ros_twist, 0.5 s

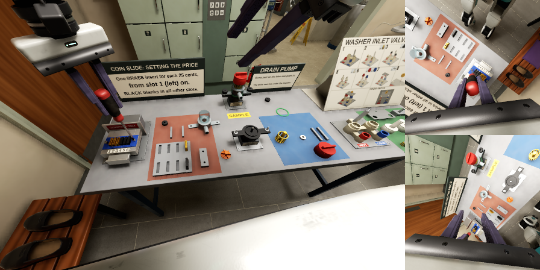R 428 -160 349, 50 32 -80, -81 -16 -57, 54. L 477 163 214, 0 0 -100, -62 78 0, 29. Base. Head -13 52. Camera 143 -17 451, 61 -14 -78, -22 -98 0

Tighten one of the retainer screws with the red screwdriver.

right_twist: {linear: {x: 0.000, y: 0.000, z: 0.000}, angular: {x: 0.00, y: 0.00, z: 0.00}}
right_gripper: {position: 0.054}
left_twist: {linear: {x: 0.002, y: 0.002, z: 0.017}, angular: {x: 0.01, y: 0.00, z: -0.86}}
left_gripper: {position: 0.000}
cmd_vel: {linear: {x: 0.000, y: 0.000}, angular: {z: 0.000}}
head: {pan: 0.00, tilt: 0.00}
